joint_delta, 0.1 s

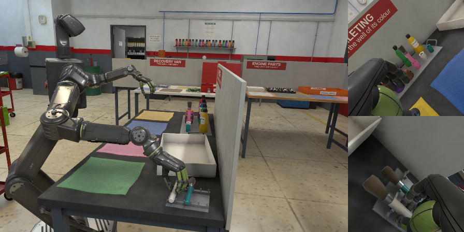R joints -42 58 45 84 -132 43 -166, 294 -741 29, 3 -21 -98, 80 -58 15, 12, tips 16 32 124, 20 59 125, 4 59 125, -12 57 122, -28 57 110. L joints 61 49 -46 88 97 -61 -33, 568 192 203, 17 -26 -95, -51 80 -31, 48, tips 15 -15 125, 21 -79 125, 4 -78 125, -12 -79 121, -28 -81 109. Torso joints 442. Base. Camera -73 -1372 481, 47 85 -25, 88 -47 4

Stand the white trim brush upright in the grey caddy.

R514490517511496527484488t501519494i500489496m499496498r500498499l500500500 L500500500500500500500499t500500500i500499500m500500500r500499501l500500500 B500500500
